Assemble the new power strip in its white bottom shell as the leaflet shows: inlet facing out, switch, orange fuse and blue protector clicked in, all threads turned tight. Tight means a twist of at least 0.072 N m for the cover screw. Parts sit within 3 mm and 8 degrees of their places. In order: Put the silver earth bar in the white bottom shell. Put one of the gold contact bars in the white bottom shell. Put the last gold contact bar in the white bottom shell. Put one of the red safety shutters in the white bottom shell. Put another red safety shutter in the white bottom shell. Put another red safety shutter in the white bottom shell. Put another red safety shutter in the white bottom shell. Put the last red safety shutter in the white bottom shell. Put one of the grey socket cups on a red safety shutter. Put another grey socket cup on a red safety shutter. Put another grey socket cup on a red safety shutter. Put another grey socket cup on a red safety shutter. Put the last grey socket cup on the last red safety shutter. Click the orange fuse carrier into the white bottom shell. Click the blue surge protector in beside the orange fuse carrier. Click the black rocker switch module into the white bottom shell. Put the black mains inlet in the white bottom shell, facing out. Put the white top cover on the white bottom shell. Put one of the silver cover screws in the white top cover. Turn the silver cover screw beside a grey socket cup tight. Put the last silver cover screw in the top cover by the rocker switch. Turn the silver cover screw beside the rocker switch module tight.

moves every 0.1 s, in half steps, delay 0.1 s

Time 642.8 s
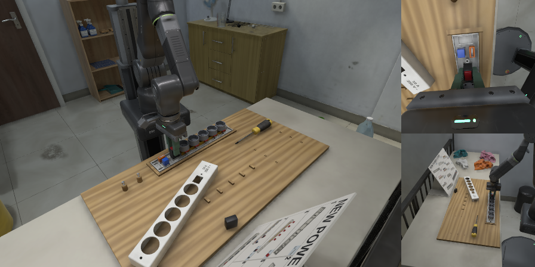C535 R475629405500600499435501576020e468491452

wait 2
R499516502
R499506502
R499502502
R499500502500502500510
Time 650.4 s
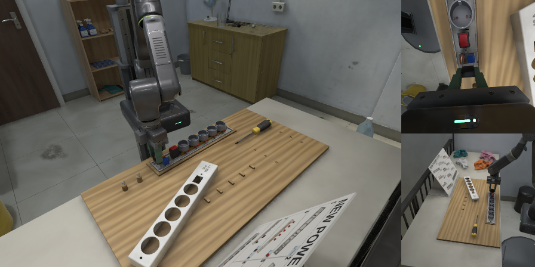C535 R462626394500600501564500423029e461491447

R499504502
hold
R499498502500498500500
hold
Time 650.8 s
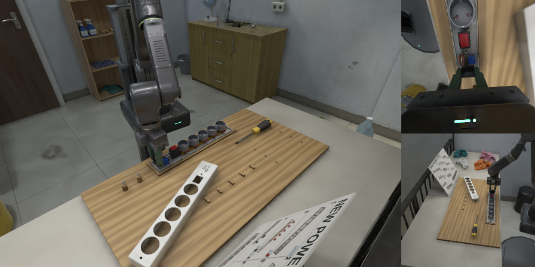C535 R462628394500600501564500423029e461492445

hold
R499502502
R499506502
R499510502
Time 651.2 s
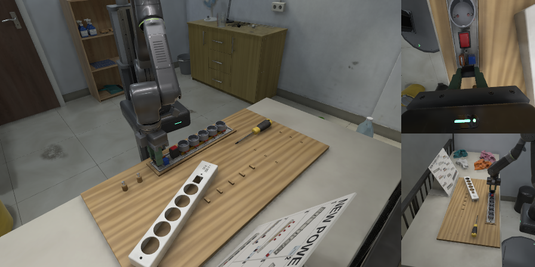C535 R461628394500600501565500424029e461492445

R500510500
R500508500
R499506502
R499504502
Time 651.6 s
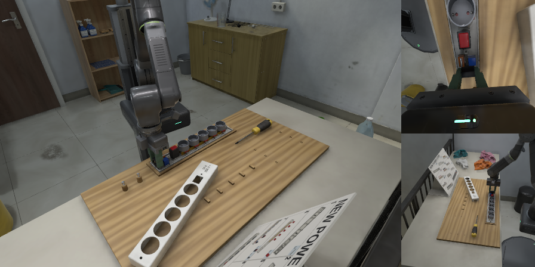C535 R461630394500600501565500424029e462494443

hold
hold
R501500503497500501510
R501500503497500501506
R499500502500500500500
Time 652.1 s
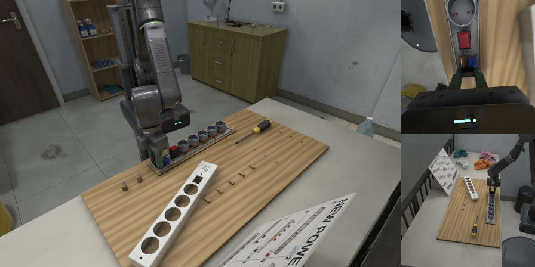C535 R461631394500600500565500424035e462494443

hold
hold
hold
hold
